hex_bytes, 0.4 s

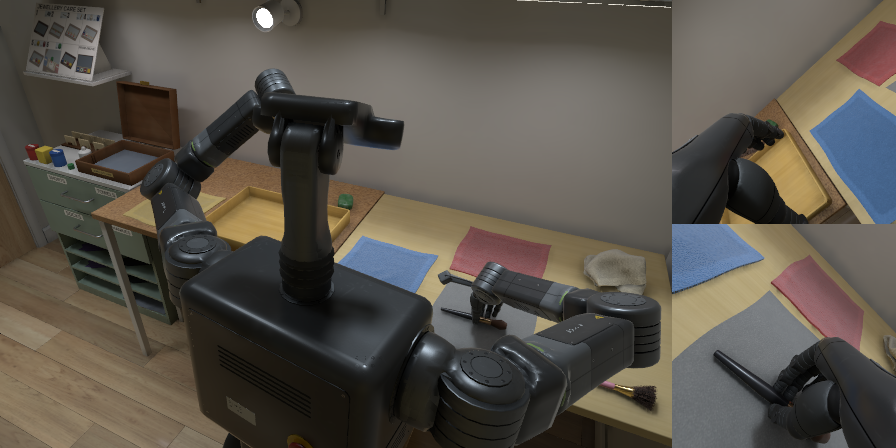R 350 832 867, 0 100 0, 33 0 94, 10, tips 15 34 125, 21 60 125, 4 58 125, -13 56 121, -28 56 109. L -52 468 996, 0 100 0, -54 0 -84, 96, tips 15 12 123, 21 -106 124, 4 -106 125, -13 -107 122, -28 -104 102. Base. Camera 1602, 0 54 84, 100 1 0

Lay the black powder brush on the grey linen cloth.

7FC801803800800800E838197698297F985581E7FD8338187FF811806800800800800800800800800800000800800800800800800800800800800800800800800800800800800
